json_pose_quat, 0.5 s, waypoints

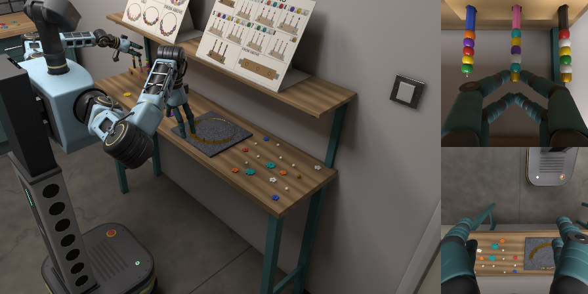R 251 -350 1071, 0 0 -100, 0 100 0, 112, tips 19 -66 131, 19 66 131, -19 66 131, -19 -66 131. L 632 482 971, 87 -2 -49, 3 100 0, 8, tips 18 13 131, 19 -11 131, -19 -6 128, -19 6 129. Base. Camera -329 -1190 1706, 55 60 -58, 74 -67 1
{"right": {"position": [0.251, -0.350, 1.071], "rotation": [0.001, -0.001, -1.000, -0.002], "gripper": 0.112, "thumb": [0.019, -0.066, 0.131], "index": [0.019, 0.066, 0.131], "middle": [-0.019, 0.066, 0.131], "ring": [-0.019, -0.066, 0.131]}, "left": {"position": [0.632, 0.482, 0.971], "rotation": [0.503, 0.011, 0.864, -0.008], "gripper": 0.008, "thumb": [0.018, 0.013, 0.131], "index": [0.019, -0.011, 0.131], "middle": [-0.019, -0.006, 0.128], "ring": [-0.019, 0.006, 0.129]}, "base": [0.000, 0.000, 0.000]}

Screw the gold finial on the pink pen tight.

{"right": {"position": [0.251, -0.350, 1.072]}, "left": {"position": [0.635, 0.483, 0.974], "rotation": [0.487, 0.259, 0.819, -0.156], "gripper": 0.000, "thumb": [0.018, 0.008, 0.129], "index": [0.019, -0.004, 0.128], "middle": [-0.019, -0.002, 0.127], "ring": [-0.019, 0.003, 0.127]}}
